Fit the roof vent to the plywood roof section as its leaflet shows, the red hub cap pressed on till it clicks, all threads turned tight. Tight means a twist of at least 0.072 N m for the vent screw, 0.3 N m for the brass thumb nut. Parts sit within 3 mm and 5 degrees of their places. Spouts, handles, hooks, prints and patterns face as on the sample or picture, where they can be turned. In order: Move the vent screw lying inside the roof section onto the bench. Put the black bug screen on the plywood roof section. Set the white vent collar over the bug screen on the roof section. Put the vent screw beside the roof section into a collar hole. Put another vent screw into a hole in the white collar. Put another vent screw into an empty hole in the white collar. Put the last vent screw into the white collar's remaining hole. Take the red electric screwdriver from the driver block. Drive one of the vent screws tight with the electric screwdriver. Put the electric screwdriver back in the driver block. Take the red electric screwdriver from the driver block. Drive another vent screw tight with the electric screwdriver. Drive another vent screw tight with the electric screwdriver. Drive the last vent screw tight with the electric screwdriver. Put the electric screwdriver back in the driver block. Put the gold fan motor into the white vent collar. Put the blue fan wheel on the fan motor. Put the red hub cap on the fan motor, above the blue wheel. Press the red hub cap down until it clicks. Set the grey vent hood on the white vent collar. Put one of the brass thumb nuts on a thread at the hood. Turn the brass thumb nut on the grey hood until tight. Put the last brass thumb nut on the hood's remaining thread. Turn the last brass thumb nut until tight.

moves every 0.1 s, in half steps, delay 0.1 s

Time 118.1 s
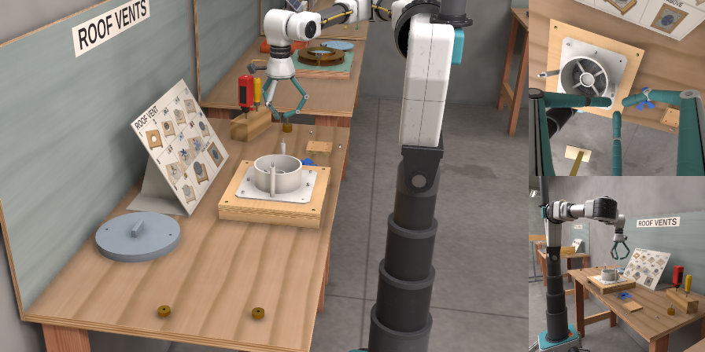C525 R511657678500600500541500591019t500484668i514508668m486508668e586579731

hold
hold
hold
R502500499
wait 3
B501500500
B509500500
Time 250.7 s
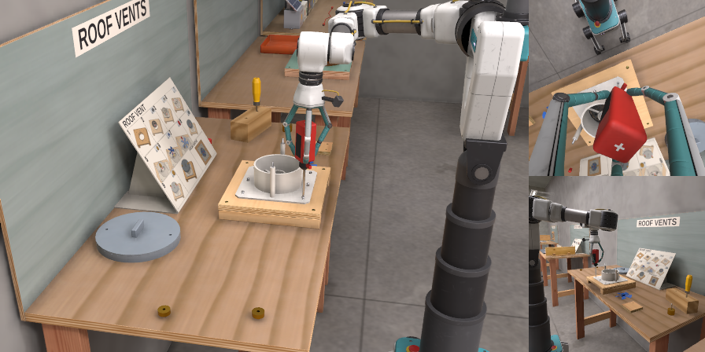C525 R528661630497600502411498455038t500479697i524514698m477514698e567589712

R502506499
R502508499
R502510499
Ri434475460
R503510498
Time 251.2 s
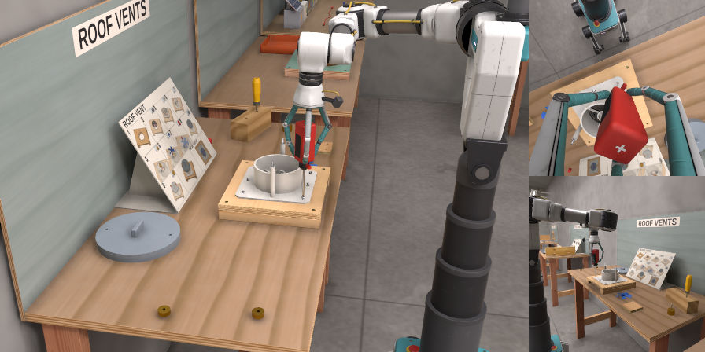C525 R528662630497600501411498455038t500479697i524514698m477514698e567590712

hold
R503510498
hold
hold
hold
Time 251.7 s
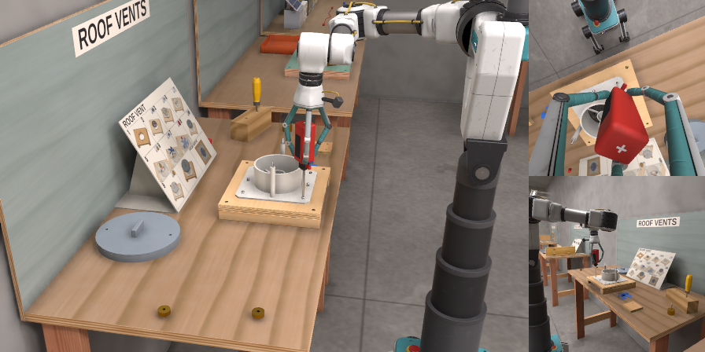C525 R528662630497600501411498455038t500479697i524514698m477514698e567590712

hold
hold
hold
hold
hold
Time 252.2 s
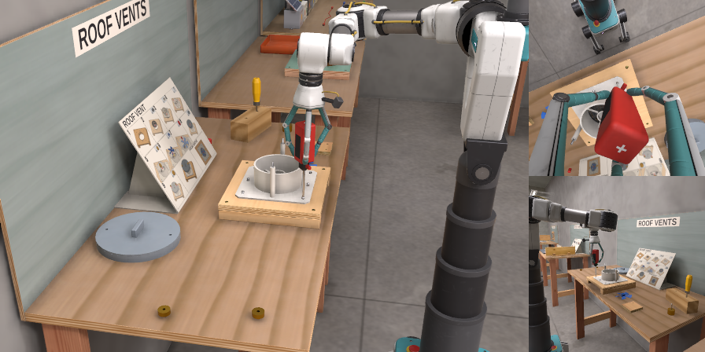C525 R528662630497600501411498455038t500479697i524514698m477514698e567590712

hold
hold
hold
hold
hold
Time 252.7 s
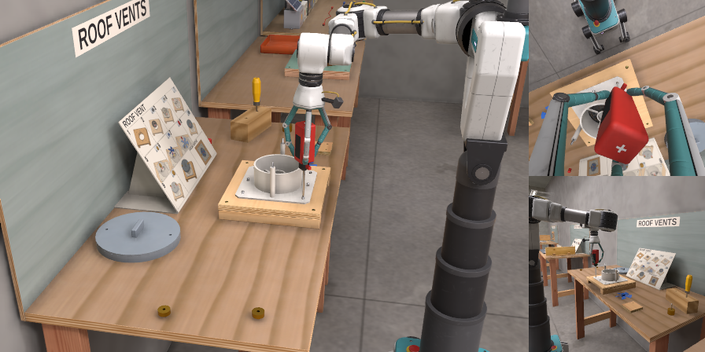C525 R528662630497600501411498455038t500479697i524514698m477514698e567590712

hold
hold
hold
hold
hold
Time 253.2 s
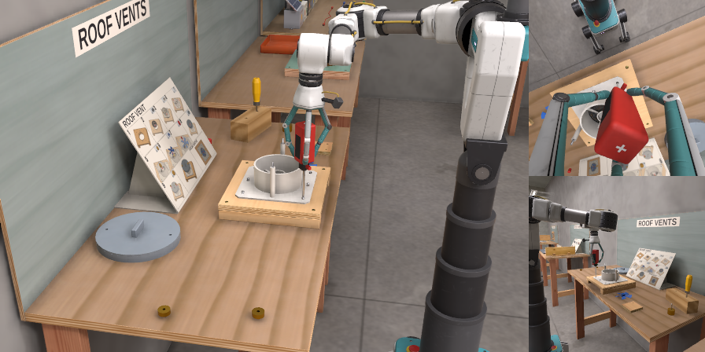C525 R528662630497600501411498455038t500479697i524514698m477514698e567590712

hold
hold
hold
hold
hold
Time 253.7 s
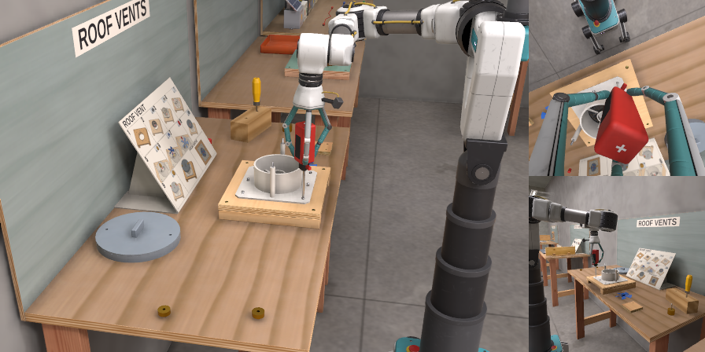C525 R528662630497600501411498455038t500479697i524514698m477514698e567590712

hold
hold
hold
hold
hold
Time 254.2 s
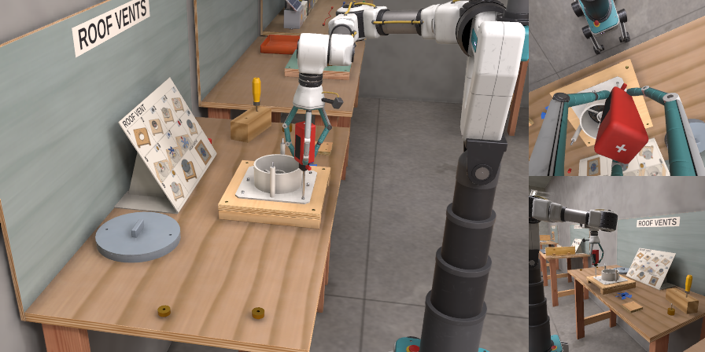C525 R528662630497600501411498455038t500479697i524514698m477514698e567590712

hold
hold
hold
hold
hold
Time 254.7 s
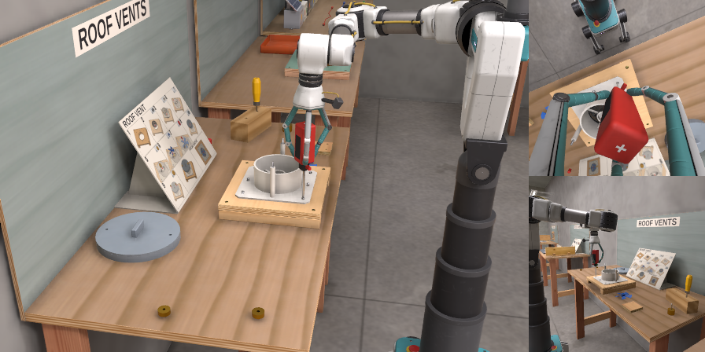C525 R528662630497600501411498455038t500479697i524514698m477514698e567590712

hold
hold
R503504498500502500500
hold
hold
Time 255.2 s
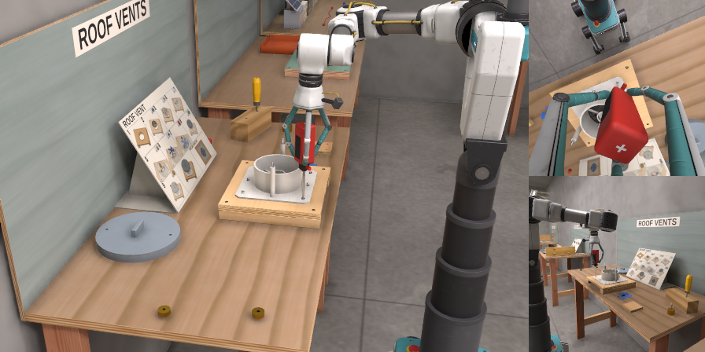C525 R528662630497600501411498455038t500479697i524514698m477514698e567590712

hold
hold
hold
hold
R502504499
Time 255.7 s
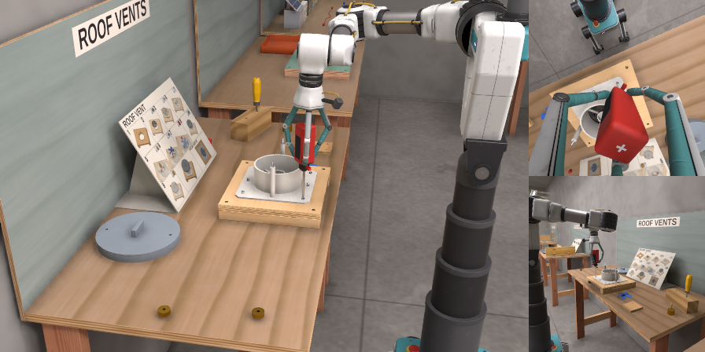C525 R528662630497600501411498455038t500479697i524514698m477514698e567590712

hold
hold
hold
hold
hold
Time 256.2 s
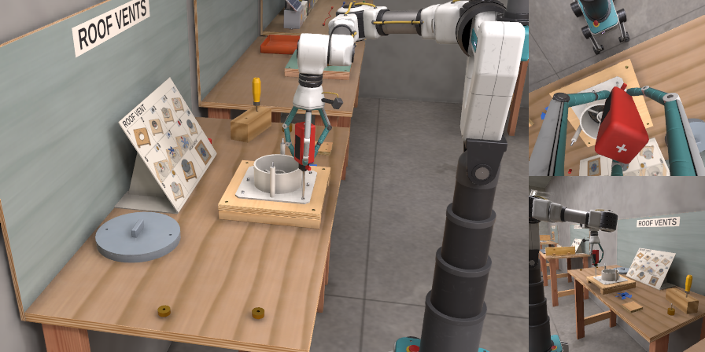C525 R528663630497600501411498455038t500479697i524514698m477514698e567590712

hold
Ri433476461m565472458
R500496497
hold
Ri433475460
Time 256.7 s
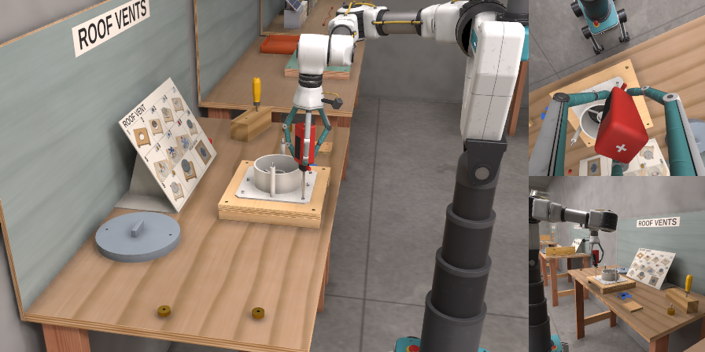C525 R528663630497600501411498455038t500479697i524514698m477514698e567590712

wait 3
R503498498500504500500
hold
R503498498500506500500
R502498496501506502500
R502498496501506502500
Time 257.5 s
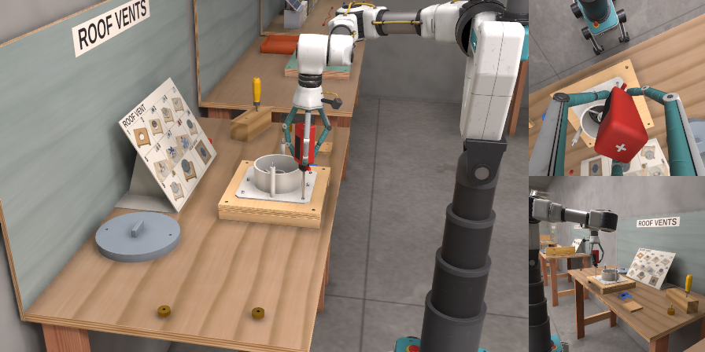C525 R528663630498600501410498457038t500479697i524514698m477514698e567590712

hold
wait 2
R502498499500502500500
hold
R500498497500504500500
hold
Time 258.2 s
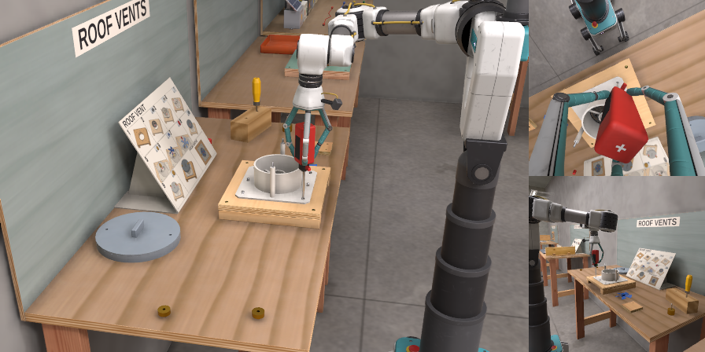C525 R528663630497600502409498459038t500479697i524514698m477514698e567590712

R500498497500504500500
hold
hold
hold
R503494498500496500500
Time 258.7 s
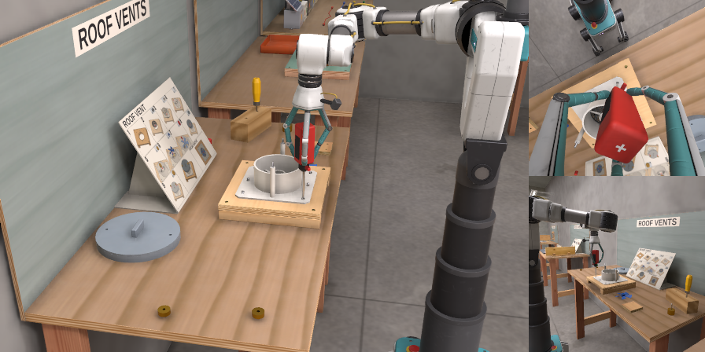C525 R527663630497600502408498461038t500479697i524514698m477514698e567590712

R503488498500492500500
R499474496500490500500
R490460493i432475459
R459456481
R420466469500502500500
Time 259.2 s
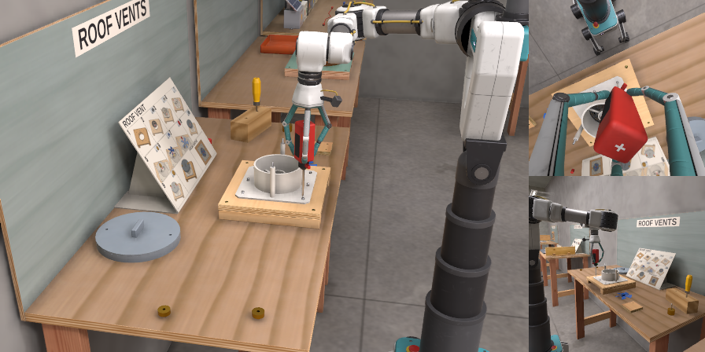C525 R527659629498600501410498457038t500479697i524514698m477513698e565588711

R380474469499504498500
R357478479499506498500
R352478512500506500500e465482449
R362480545501506502500e479482468
R383484567500506503500e489484486
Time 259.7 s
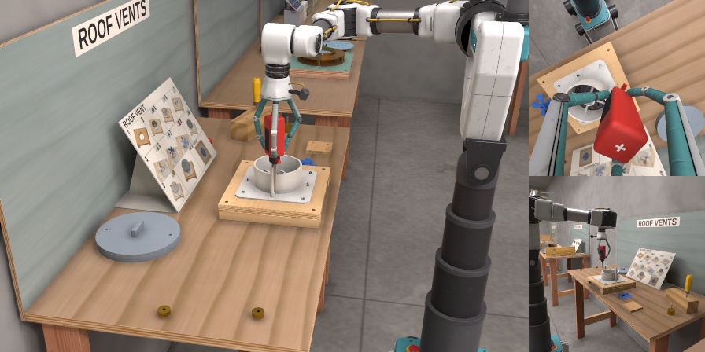C525 R502655627499600501409500459038t500479697i524515698m476513698e557585699

R408494568e496492495
R441510548501502504500
R469522525
R490522507
hold
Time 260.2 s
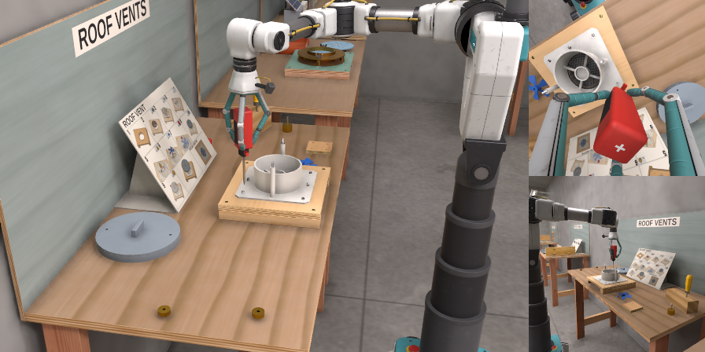C525 R487656637498600501408499461038t500479697i524515698m476513698e556585698

hold
hold
hold
R503504498
R503512498
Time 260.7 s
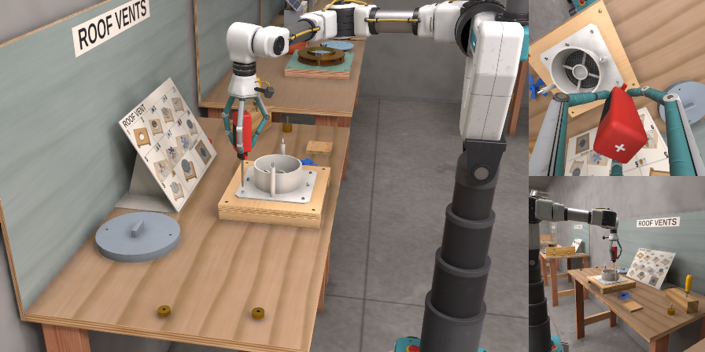C525 R486658637497600501408498461038t500479697i524515698m476513698e556586698

R503514498
R502510499
R500506497
R502504496i433473458m566474458
R502504496
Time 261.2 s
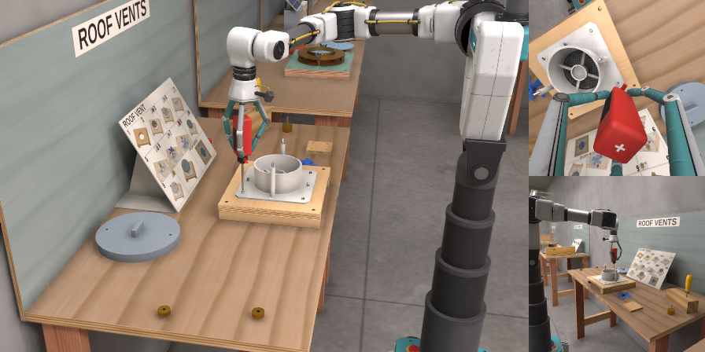C525 R486661638498600501408498461038t500479697i524515698m476513698e556587698

R503504498
R503504498
R503506498
Ri433474459m566474459
R502506499502502499500
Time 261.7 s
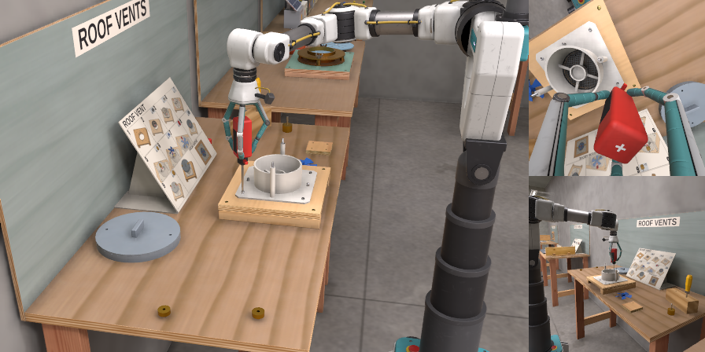C525 R486662637497600501408498461038t500479697i524515698m476514698e557588698

R502508499
hold
hold
R503508498
hold
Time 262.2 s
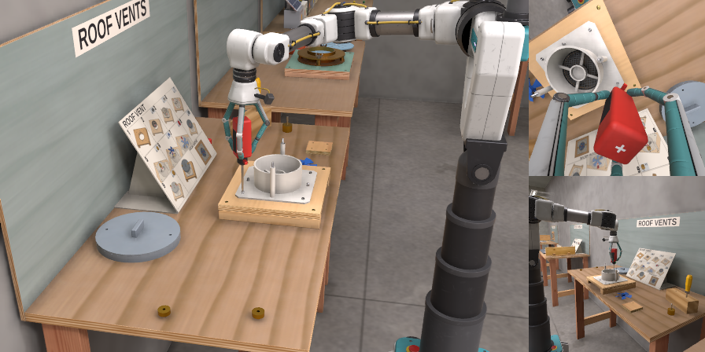C525 R486662637497600502408498462038t500479697i524515698m476514698e556588698

hold
hold
hold
hold
hold
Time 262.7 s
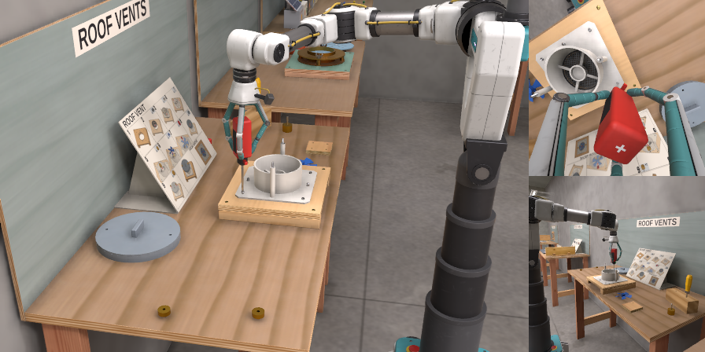C525 R486662637497600502407498462038t500479697i524515698m476514698e556588698

hold
hold
hold
hold
hold
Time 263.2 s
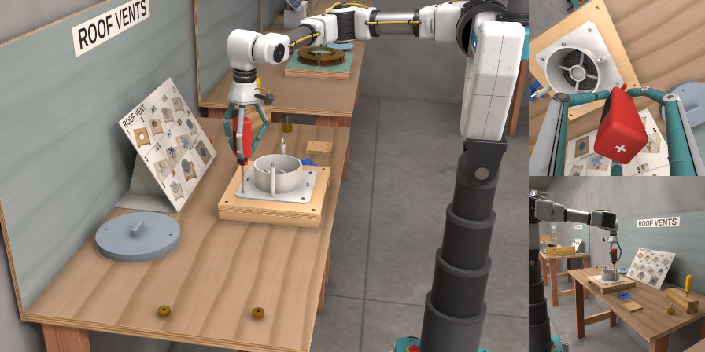C525 R486662637497600502407498462038t500479697i524515698m476514698e556588698

hold
hold
hold
hold
hold
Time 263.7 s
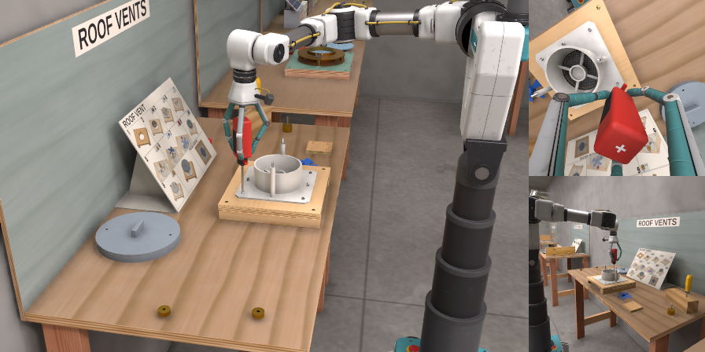C525 R486662637497600502407498462038t500479697i524515698m476514698e556588698

hold
hold
hold
hold
hold
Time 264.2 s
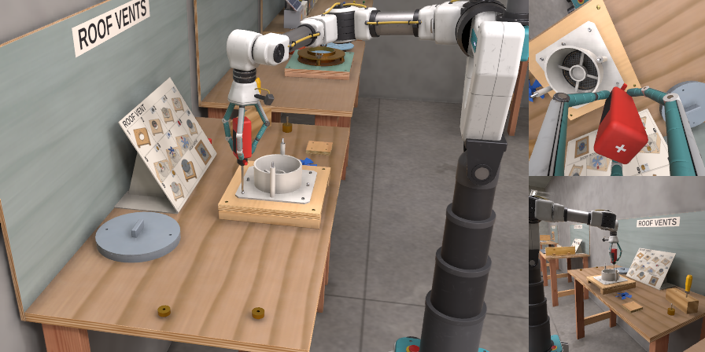C525 R486662637497600502407498462038t500479697i524515698m476514698e556588698

hold
hold
hold
hold
hold
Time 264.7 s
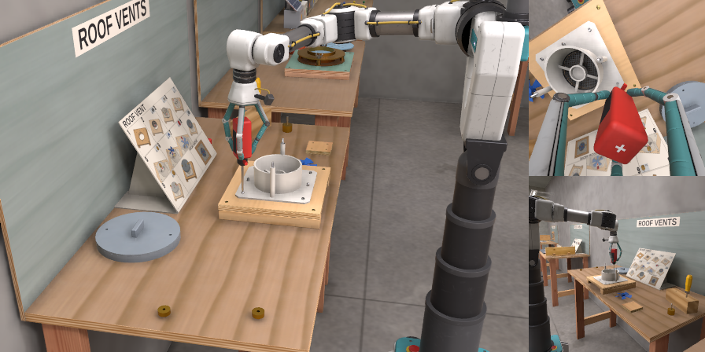C525 R486662637497600502407498462038t500479697i524515698m476514698e556588698

hold
hold
hold
hold
hold
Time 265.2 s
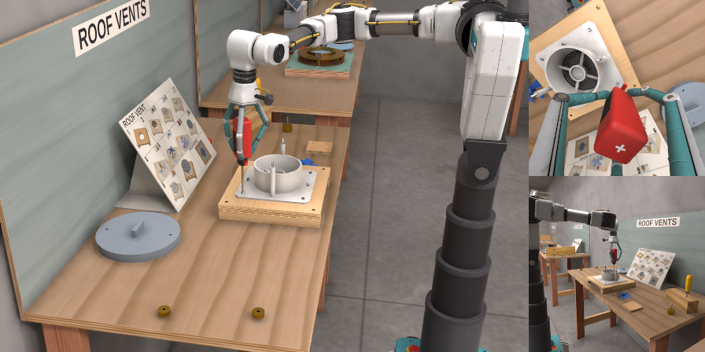C525 R486662637497600502407498462038t500479697i524515698m476514698e556588698

hold
hold
hold
hold
hold
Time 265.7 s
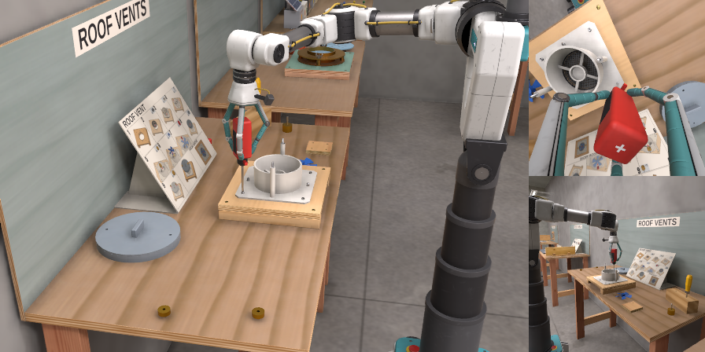C525 R486662637497600502407498462038t500479697i524515698m476514698e556588698

hold
hold
hold
hold
hold
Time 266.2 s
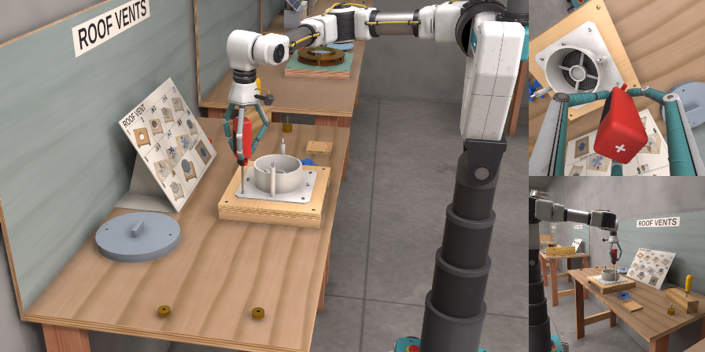C525 R486662637497600502407498462038t500479697i524515698m476514698e556588698

hold
R502504499500502500500
hold
hold
hold
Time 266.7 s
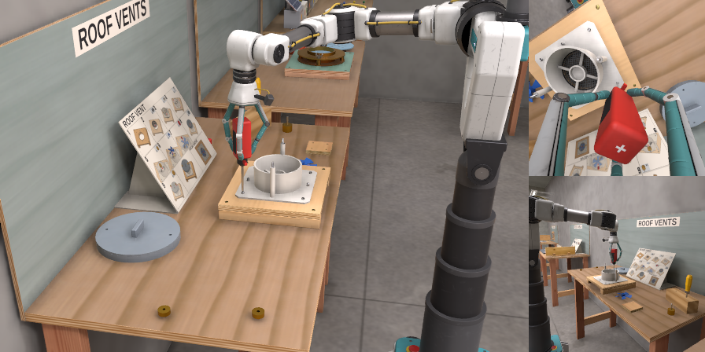C525 R486662637497600502407498463038t500479697i524515698m476514698e556588698

hold
hold
hold
R503504498
hold
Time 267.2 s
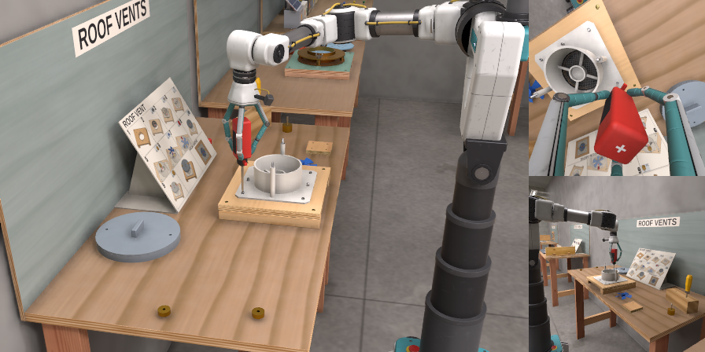C525 R486662637497600502407498463038t500479697i524515698m476514698e556588698

hold
hold
hold
hold
hold
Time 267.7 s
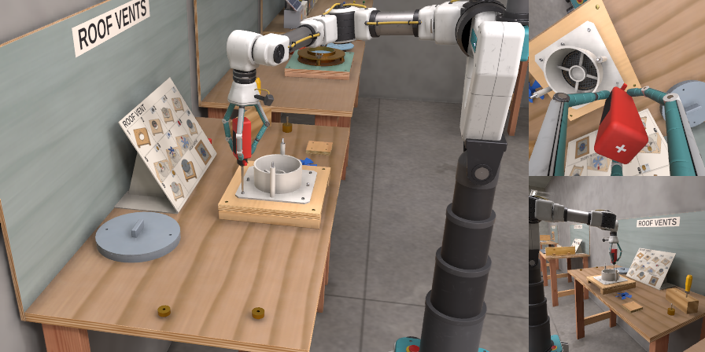C525 R486663637497600502407498463038t500479697i524515698m476514698e556588698

hold
hold
hold
R503504498
hold
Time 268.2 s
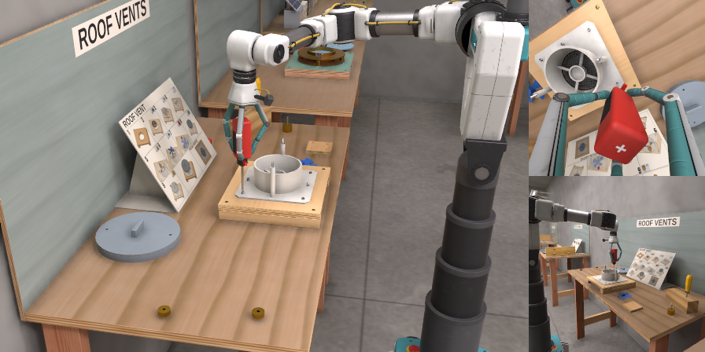C525 R486663637497600502407498463038t500479697i524515698m476514698e556588698

R503504498500502500500
hold
hold
hold
hold
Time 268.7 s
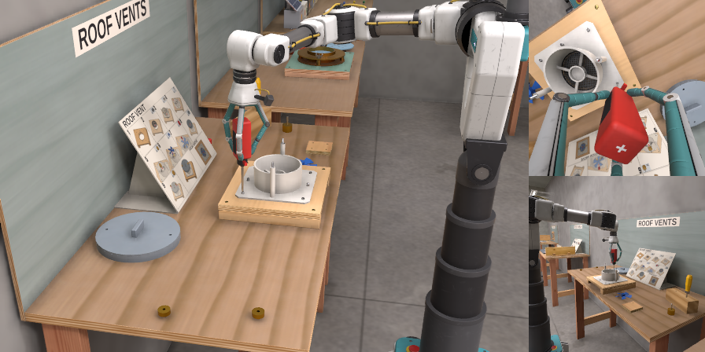C525 R486663637497600502407498464038t500479697i524515698m476514698e556589698

hold
hold
hold
hold
R504500499
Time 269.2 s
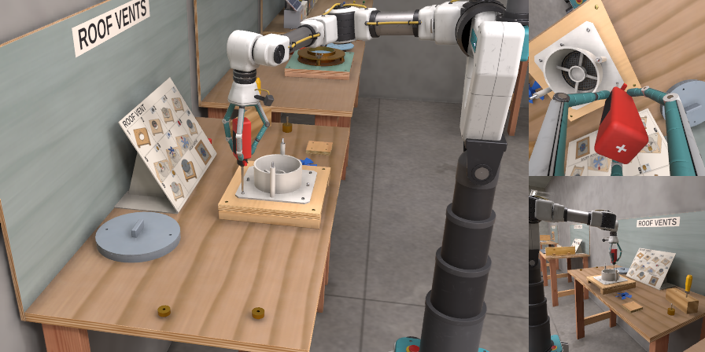C525 R486663637497600502407498464038t500479697i524515698m476514698e556589698

hold
hold
R502500499
hold
hold
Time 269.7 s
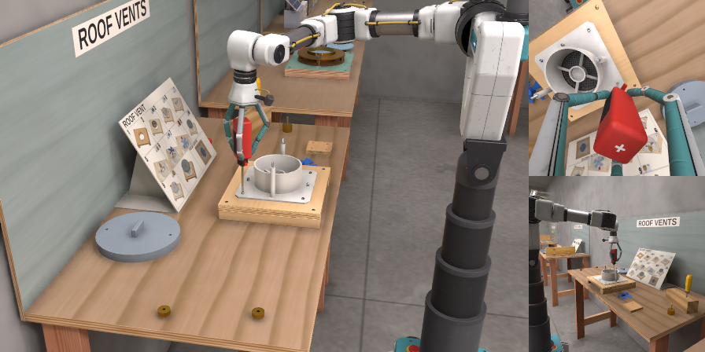C525 R486663638497600502407498464038t500479697i524515698m476514698e556589698

hold
hold
R502502496i434474459m567474458
R502504496
hold
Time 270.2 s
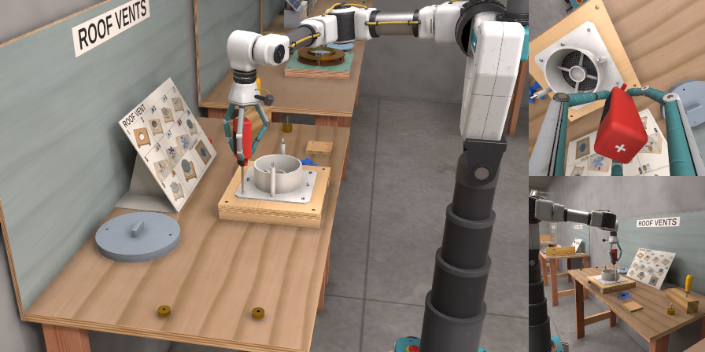C525 R486663638497600502407498463038t500479697i524514698m477514698e556589698

Ri434475460m566474459
R502504499502502499500
hold
Rm566471457
R502496496500500500500t500527491i430480460m564466456
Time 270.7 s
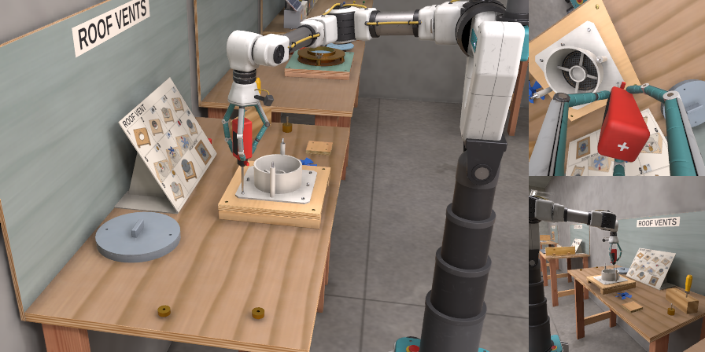C525 R486663638498600502407498464038t500480696i530509698m484520697e556589698

Ri424486459m555460459
Rt501526492i426510466m538444460
Rt501529490i434520479m532441461
Rt502531488i436522481m531439460
Rt502526490i442527487m518440471
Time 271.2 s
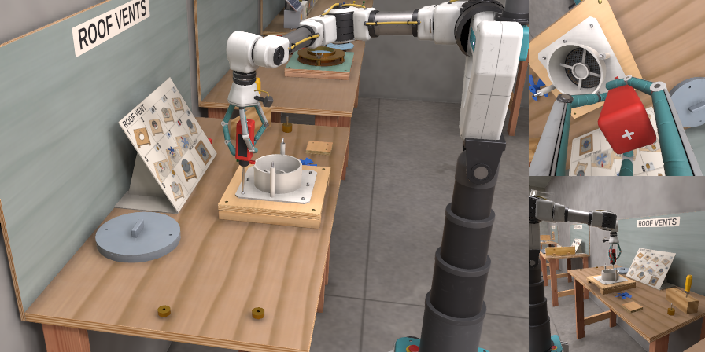C525 R486663640497600506407499464037t500486696i520473685m510527691e556588697

Rt502520494i449533493m509442480
Rt502515496i458537500m500448488
Rt502510497i468537503m492457495
Rt501504499i479537506m486469500
Rt501499501i487536507m482477503
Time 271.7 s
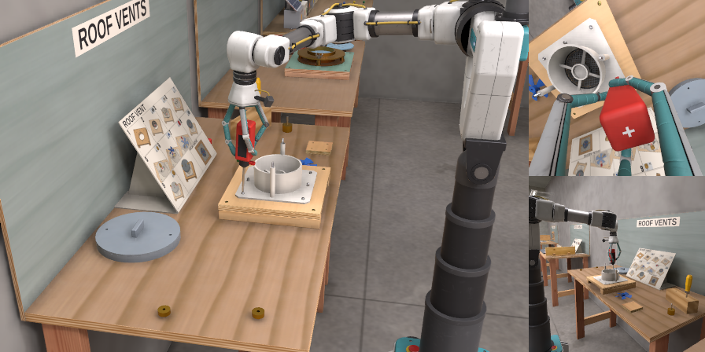C525 R486663639497600505407499464035t500484697i524477691m501522694e556588697

Rt500497501i488534506m490486501
Rt500495502i491531506m497492500
Ri497522505m503491499
R497504502t500495501i508518505m501493499
Ri509518505m502491499
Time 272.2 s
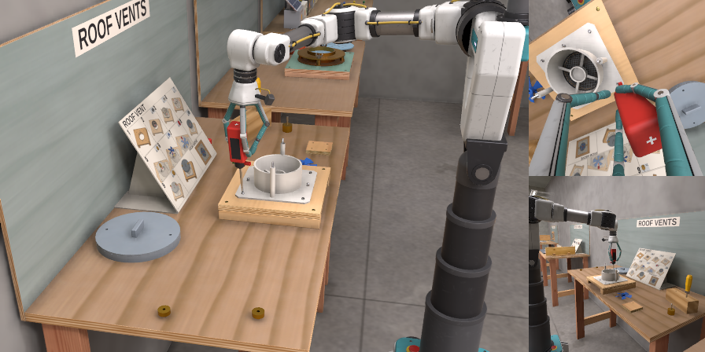C525 R486662637498600502407499463029t500478699i519506698m481511699e556588697

Ri504510502m498500500
Ri501510501
R498498494i504513502m499501500
Ri509518504
Ri503515502
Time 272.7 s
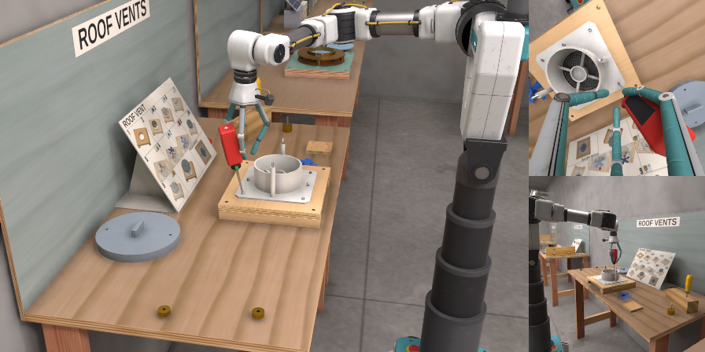C525 R487663638498600502407499463032t500476699i520503697m479511699e556589698

Ri511521505
Ri505518502
Ri511520504
Ri516525505
Ri516525505
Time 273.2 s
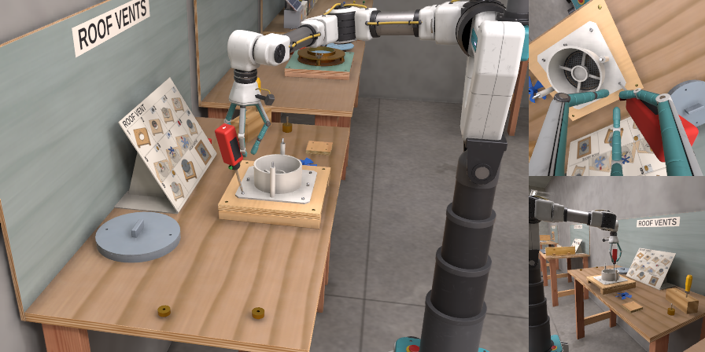C525 R487663638498600502407499463031t500476699i517507698m479512699e556589698

Ri513523503
Ri513521503
Ri515521503
Ri519520504
Ri524525505
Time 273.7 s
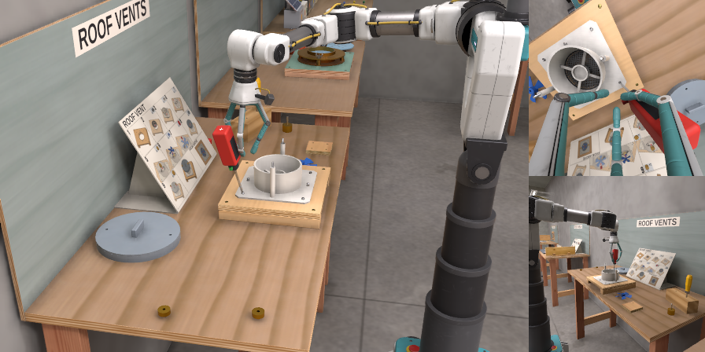C525 R487662639498600502407499463029t500476699i512509697m479512699e556588698

Ri524524505
Ri518520504
Ri513516502
Ri501509500
Ri494502499
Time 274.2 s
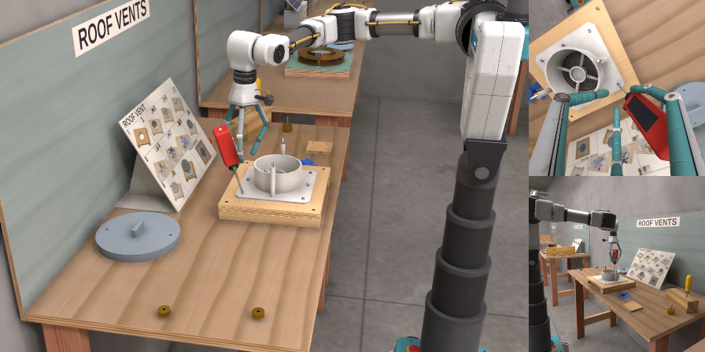C525 R486663637498600502407499463044t500476699i532518701m479512699e556589697

Ri491498499
Ri492497499
hold
Ri498499500
hold
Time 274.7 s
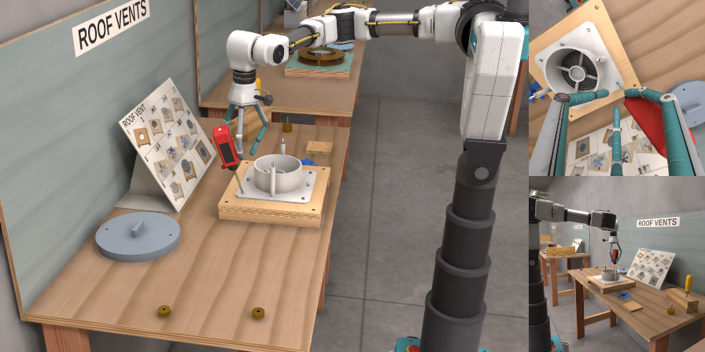C525 R486663638497600502407498463035t500476699i520511699m479512699e556589698

hold
hold
hold
hold
hold
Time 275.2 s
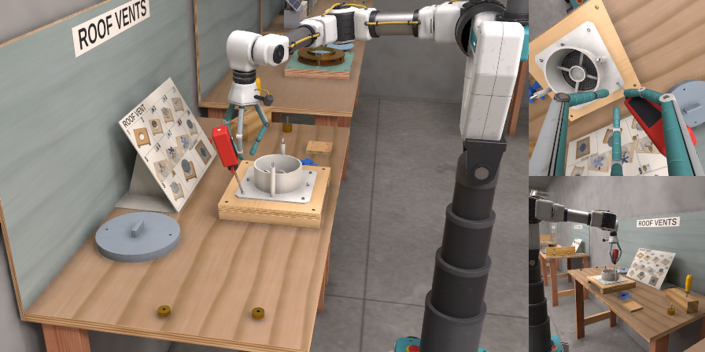C525 R486663638497600502407498464034t500476699i520510699m479512699e556589698

Ri501502500
hold
hold
hold
hold
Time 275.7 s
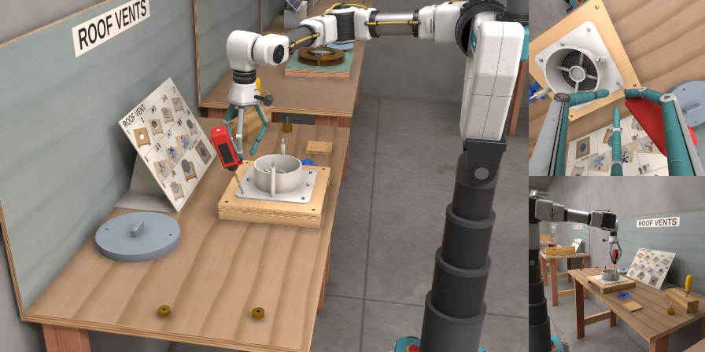C525 R486663638497600502407498464035t500476699i521512699m479512699e556589698

hold
hold
hold
hold
hold
